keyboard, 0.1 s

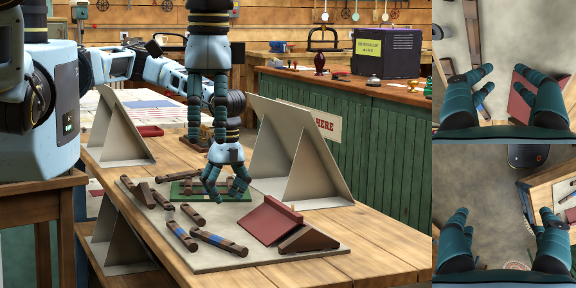R -11 168 953, 0 100 0, 0 0 100, 112, tips 19 -66 131, 19 66 131, -19 66 131, -19 -66 131. L 27 435 1520, -1 100 0, 91 1 41, 33, tips 19 24 131, 19 -25 131, -19 -25 131, -19 25 131. Base. Camera 516, 0 20 98, 100 -1 0

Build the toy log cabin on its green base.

L> a2 r1 s21 q2 l1
